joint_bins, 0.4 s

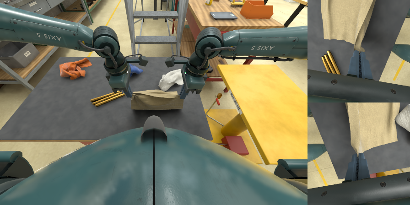R joints 100 41 -103 115 -84 75 -17, 397 -117 938, -1 11 -99, 100 0 -1, 2. L joints 112 34 -117 114 -77 64 -17, 402 101 940, 1 -11 -99, -100 -1 -1, 2. Torso joints 381. Base. Head 0 54. Camera 102 0 1298, 58 0 -81, 0 -100 0

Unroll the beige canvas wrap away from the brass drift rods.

117 133 119 151 105 116 149 0 120 129 118 151 103 114 154 0 128 128 128 128 128 128
